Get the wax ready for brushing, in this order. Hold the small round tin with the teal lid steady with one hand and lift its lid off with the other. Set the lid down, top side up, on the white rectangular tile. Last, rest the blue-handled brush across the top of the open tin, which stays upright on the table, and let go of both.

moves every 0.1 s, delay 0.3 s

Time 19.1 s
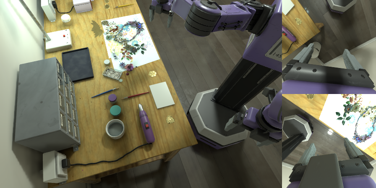C561 R525664449500600500413500549094e548595369 L583645288500600500587500451094e666592297

hold
R498500499
R492503497500499500500
R479508491500498499500e500502498
R462515481500496498500e499504499
R444523468500494498500e500503498
R428531451499492499500e500506496
R417537431498491501500e500508495
R411541408496491504500e500510494
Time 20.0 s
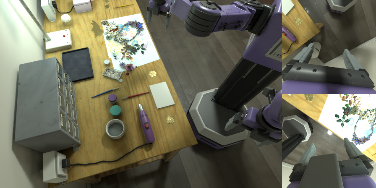C561 R520666446501600500412501547094e548596369 L583645288500600500587500451094e666592297

R411541384493492506500e501509493
R416537363489493508500e501510493
R426529347485494509500e502509493
R440518340482496510500e502508493
R455506342480498509500e502507494
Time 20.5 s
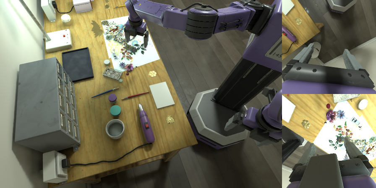C561 R489680420501600497407502538094e547599367 L582645288500600500587500451094e666592297

R469495354479499508500e502506494
R480488375480500506500e502505496
R489485402483501505500e502502496
R494487433488501503500e502501498
R498491461
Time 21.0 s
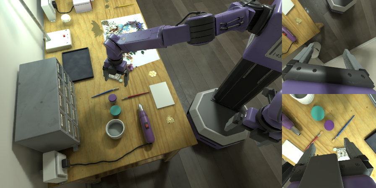C561 R466688363491597476405499532094e548603365 L582645288500600500587500451094e666592297

hold
hold
R500499498
hold
hold
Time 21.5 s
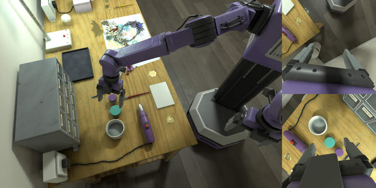C561 R463684337487592463406500533094e548604364 L583645288500600500587500451094e666592297

R500505501500500500486 L498503502502497501490
R501512501 L495508505505494503500
R502526502 L491514509509490505500
R503538502 L487519512512487506500
R503547502 L485521513514484507500
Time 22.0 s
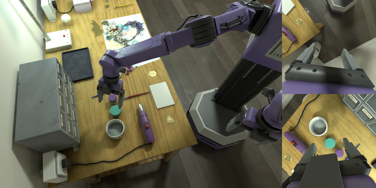C561 R463684336487591462406500533080e548604364 L582645289500600501588501452084e666592297

R503550502 L484523514515483508500
R503546502 L483523515515482508500
R502538502 L483523515515482508500
R501528501499500501500 L483522515516482508500
R501519501 L483522515516482508500
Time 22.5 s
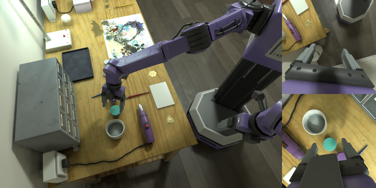C561 R463698337487592462406500533080e547612364 L578652293491599514594513468084e666599293

R500512500 L483522515516482508500
R501506500500500500460 L483522514515482509500
R500502500500500500460 L483522514515482509500
R500500500500500500460 L483522513515482509500
R500499500500500500490 L483521513516482508500
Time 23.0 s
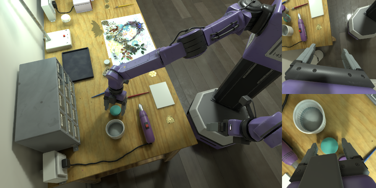C561 R464709337486591461406500533080e545619365 L570661299474591532596528498084e668610289

R500499500500500500490 L482521513516483508500
R500499500500500500490 L483521512516483508500
L483520512515483508500
L486518510513485507500
L488514508510487506500
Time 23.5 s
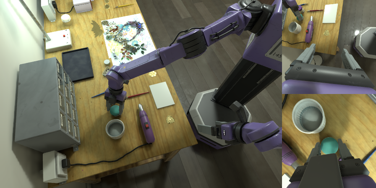C561 R464709337486591461406500533057e545620365 L564669304458581540591535524084e671622286

L493509505507492504500
L496505503
hold
hold
hold
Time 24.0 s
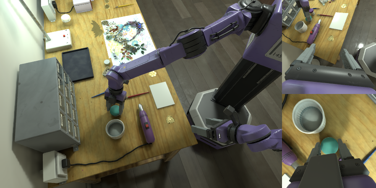C561 R464709337486591461406500533057e545620365 L559676307444570543581536546084e674632285

L498503502502497501500
R501499500 L494507504505494503500
R501493500 L490512507508490505500
R501485499 L487516509511487506500
R505469499500498500500e505473495 L485519510514484507500
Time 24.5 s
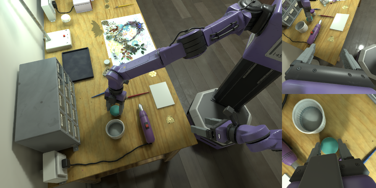C561 R464709337486591461406500533057e545620365 L558677308442568544579536549084e674633285

R512457497500496500500e510459493 L484520510515483508500
R525450494500493500500 L484521510515482508500
R539452491500491500500 L484520510515482508500
R552463488500489499500 L484520510515482508500
R561475486501488499500 L484520510515482508500
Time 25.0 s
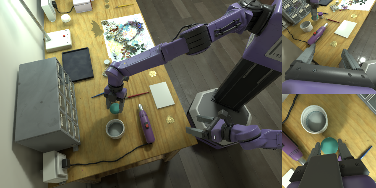C561 R466700336487591461405500531057e546613364 L553683311429556542565532568084e675642287

R567487484501487499500 L484521510515482508500
R570494483501487500500e537462487 L484521509515482508500
R572498483500487499500 L484521509515482509500
R572499483500487499500 L485521509515482509500
R572500484500487499500 L485522508515482508500
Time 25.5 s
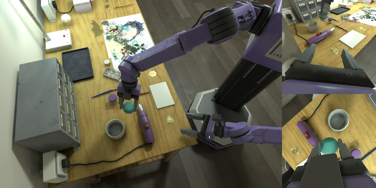C561 R486689331493591459401500517057e558593357 L546691315415541533544522587084e676654293

R572500484500488500500 L485521508515483508500e490519528
R572501484501488500500 L487518506513485507500
R572501484501488500500 L490515504510488505500
R569502484501488499500e535483497 L494510502506492503500
R564505485500489499500e530487498 L496506501
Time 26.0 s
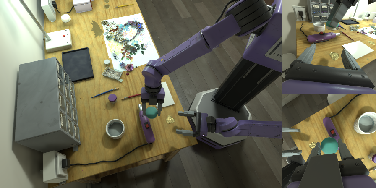C561 R513688324499591459400499501057e572581354 L540699319405526518521506598084e674664303

R549512489500491499500 Le498502504
R532519493 L499502500
R517520497
R507518499
R503512500
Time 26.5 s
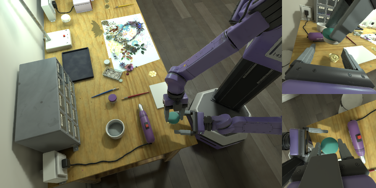C561 R535689319505591459401500488057e585575352 L538702320403521512512500599084e672668309

hold
hold
hold
hold
L500500500500500500460
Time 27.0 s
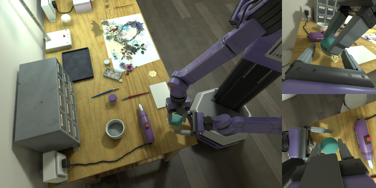C561 R540696318506591459401500485057e584577350 L538703319403521511512500599084e672668309

L500500500500500500460
L500499500500500500460
L500499499500500500460
L500499500500500500490
L500500500500499500490
L500500500500499501490
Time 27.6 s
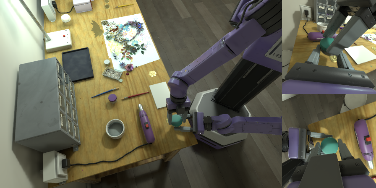C561 R539696318506591459401500485057e584578350 L538703320403521512512500599051e672668309

hold
hold
L500499499500500500500
hold
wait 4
R500496501
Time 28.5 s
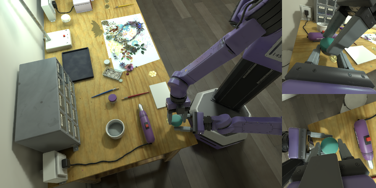C561 R539696318506591459401500485057e584577350 L538702320403521512512500599051e672667308

R500491501
R500484501
R501479500 L501502499
R501476500
R500478500e507486510
R500484500e503488509
hold
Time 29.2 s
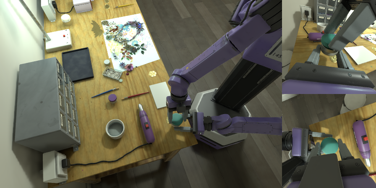C561 R540691318506591459401500486057e586575351 L538702319403521511512500599051e672667308

R500496500
hold
hold
hold
R498499505500499500500
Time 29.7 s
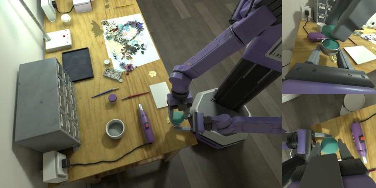C561 R540686318506591459401500485057e588572354 L538703319403521511512500599051e672668309

R496500512500498500500
R492500525500497500500
R488500537500495500500
R485503549500494500500
R482507557500492500500
R482515561500492500500
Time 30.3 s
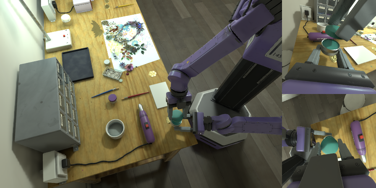C561 R538686321507591460401500484057e586571355 L538702319403521511512500599051e672668309

R481523561500491500500e453507528
R483531559500492500500e450514527 Le500499499
R483536556501492500500e450520526
R485538549501493500500
R488537540501494501500
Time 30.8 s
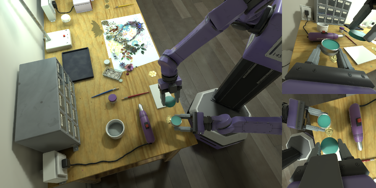C561 R532690342511591460403500474057e573570364 L538702320403521511512500599051e672668309

R492535527
R496531515500498501500
R499526507500499500500
R500519502
R500512501
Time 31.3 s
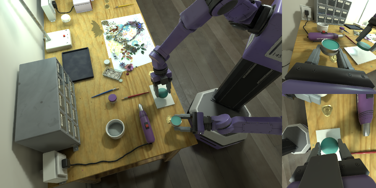C561 R526704360514591461406500466057e556579373 L538703319403521511512500599051e672668309

R500506500500500500515
hold
hold
hold
hold
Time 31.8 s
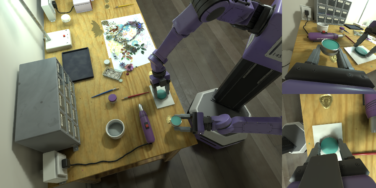C561 R526711361515591462406500465071e551584374 L538703319403521511512500599051e672668309

hold
R500493500
R501486499
R503473492500502500500
R506462483500505500500e528471492
R510456469500508500500e539467486 Le500500500
R514456456500512500500
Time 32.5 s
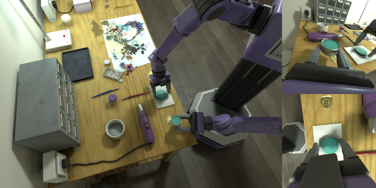C561 R526709361515591462406500465072e552583373 L538703320403521511512500599051e672668309

R517461446500514500500
R519467440500515500500
R521476436500516500500
R522484434500516500500
R522495436500515500500
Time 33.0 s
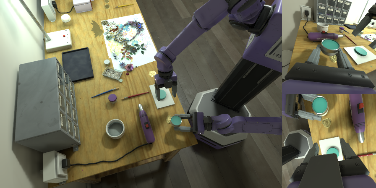C561 R530694347509591460403500477072e566572367 L538702320403521511512500599051e672668309

R519505442500513500500
R514516457499510500500
R509523474e500516486
R504524488
R502520495
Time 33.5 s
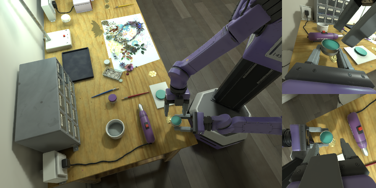C561 R538690323501592460400500497072e586572355 L538702319403521511512500599051e672668309

hold
R501506500
R501502500500500500500
hold
hold
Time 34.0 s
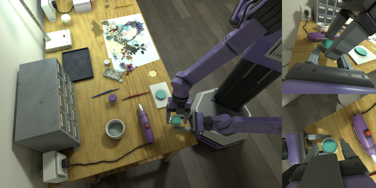C561 R539697318499591459400500501072e585577351 L538703320403521511512500599051e672668309

R500500500500500500460
R500500500500500500460
R500500500500500500460
R500500500500500500490
R500500500500500500490
R500500500500500500490
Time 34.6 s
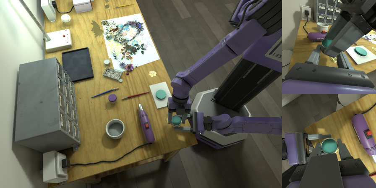C561 R539698318499591459400500501051e585577351 L538703319403521511512500599051e672668309

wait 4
L500499500500500500533
hold
hold
hold
R500496500 L502498502500500501500e501496494
R500490500 L506498501e500486483
R496479502 L514500499e505480473
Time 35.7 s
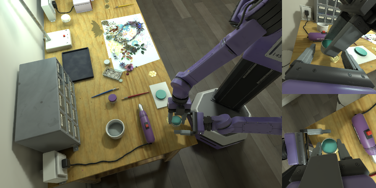C561 R539698318500591459400500501051e585577350 L538702319403521511512500599084e672668309

R487468504500502500500 L523501496e512480468
R472466507500503500500 L530502495500500499500e519485469
R454474512500505500500 L534502495e524489471
R439486515500507500500 L531501497
R429494518500508500500 L525501498
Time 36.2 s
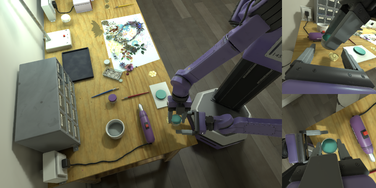C561 R538693318499591459400500501051e586575352 L541702319403520511512500599084e673663302

R425498519500509500500 L516500499
R425499520500509500500 L509500500
R426500520500509501500e458526508
R426500519500508501500e458528510
R425502519500509501500e458532512 L501500500
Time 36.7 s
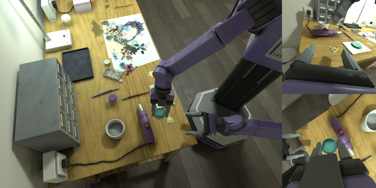C561 R516686324497591459400501510051e577577354 L552703318403521511512500599084e681660293

R425504519500509501500e458537513
R428512518500509501500e457544515
R433524517500509501500
R443536515500509501500
R455546512500508501500
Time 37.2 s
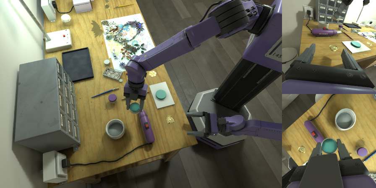C561 R491687330493591460402501520051e561588358 L553703318403521511512500599084e682659292

R468548508499506501500
R481545505499504501500
R491537502
R497528500
R500519499
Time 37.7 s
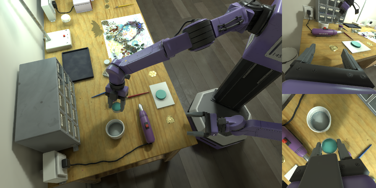C561 R468698336488592462405501530051e547610364 L553703318403521511512500599084e682659293

R500510500
R500505500500500500521
hold
hold
hold
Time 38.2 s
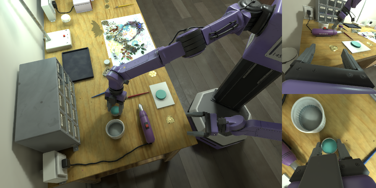C561 R464710337487591461406500533051e544620366 L553703318403521511512500599084e682660293

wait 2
R501492500
R500484500500501500500
R499468502500502500500
R496457506500505500500e505467497
R490457515500511500500e504467500
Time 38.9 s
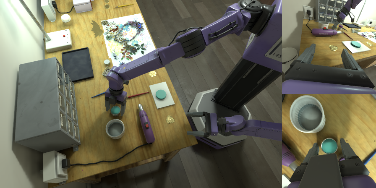C561 R464711337487591461406500533072e544620367 L553703318403521511512500599084e682660293

R485466524500518500460
R480479532500523500460
R478490536500526500460
R477496537499527501483
R477500537499527501500
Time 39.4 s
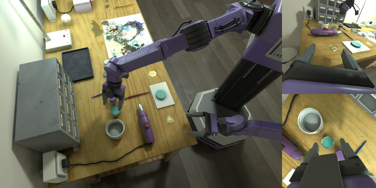C561 R462698341483591463409500542070e546609366 L553702318403521511512500599084e682660293

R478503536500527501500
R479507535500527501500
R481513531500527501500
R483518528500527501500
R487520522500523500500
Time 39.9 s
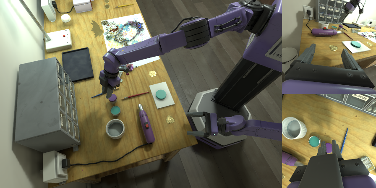C561 R453695355471591470429500570022e545609367 L553703318403521511512500599084e682660293

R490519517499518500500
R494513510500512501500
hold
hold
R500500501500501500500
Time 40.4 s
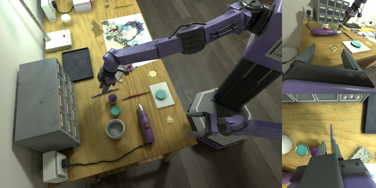C561 R447701364463591481454500589022e544617368 L553703318403521511512500599084e682660293

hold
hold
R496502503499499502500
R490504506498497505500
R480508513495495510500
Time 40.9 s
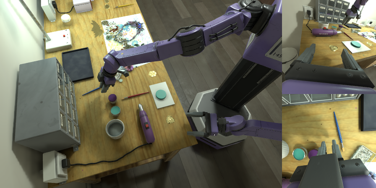C561 R446703366461590484461500592022e544619368 L553703318403521511512500599084e682660293

R472511518493494514500
R471516520493494514500e484515536
R476520518494495512500e486521534
R484519512496497508500e492519526
R492516507e495516517
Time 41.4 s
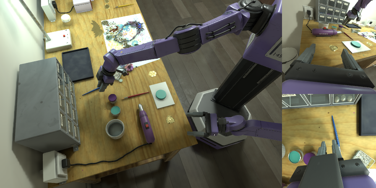C561 R441705369455586478457500590022e541620373 L553703318403521511512500599084e682660293

R497510502
R499505501
hold
hold
R500500500500500500478
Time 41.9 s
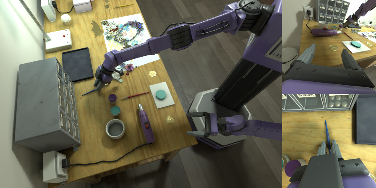C561 R435712374447580472453500589022e537627382 L553703318403521511512500599084e682660293

hold
hold
hold
R500500500
hold
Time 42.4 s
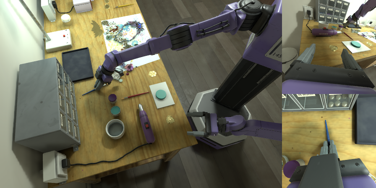C561 R435713374447580472453500588009e537628382 L553703318403521511512500599084e682660293

hold
R500494500
R501486499
R503471496
R509459491
R521460477
R534470464
R543482453
R549491447e528459465
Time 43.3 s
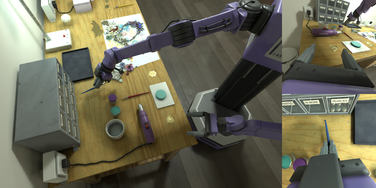C561 R436704372447580471453501588009e538621380 L553703318403521511512500599084e682660293

R551497445e530466467
R551500445
R548502449
R543504455
R531509468
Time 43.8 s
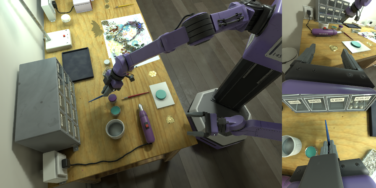C561 R452698354446579472454500589009e547604366 L553703318403521511512500599084e682660293

R519512480
R509511491
hold
hold
hold
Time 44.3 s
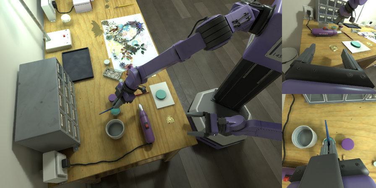C561 R466701340447580472453500588009e556599357 L553702318403521511512500599084e682660293

hold
hold
R500504500
R500507500
R500510500
R500511500
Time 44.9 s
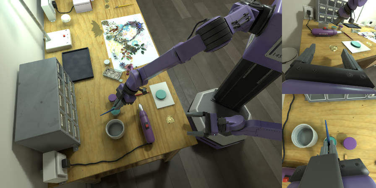C561 R466702339447580472453500588009e556600356 L553703318403521511512500599084e682660293

R500511500
R500509500
R500506500
R500503500500500500512
hold
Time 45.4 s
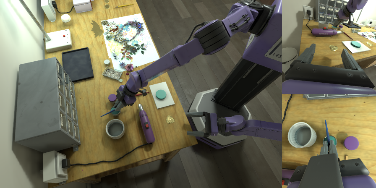C561 R466706339447580472453500589009e555603356 L553703318403521511512500599084e682660293

hold
hold
R501493500
R501485501
R504470502
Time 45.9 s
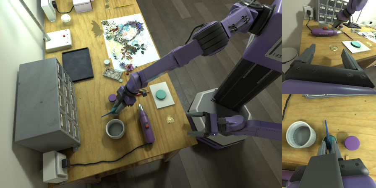C561 R466707339447580472453500588021e555604356 L553703318403521511512500599084e682660293

R509458505
R518450508
R524450511
R524459511
R519470509
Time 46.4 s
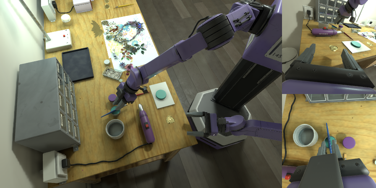C561 R467698340447580472453500588021e557598356 L553703318403521511512500599084e682660293

R512483507
hold
hold
R501499500
hold
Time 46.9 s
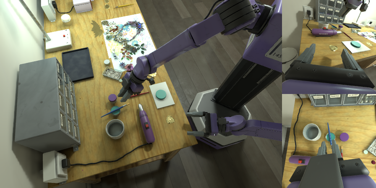C561 R475685343447580472453500588021e565584358 L553702318403521511512500599084e682660293

hold
hold
hold
hold
hold
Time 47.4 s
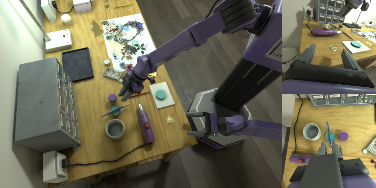C561 R475684344447580472453500589021e565583358 L553703318403521511512500599084e682660293

hold
hold
hold
hold
hold
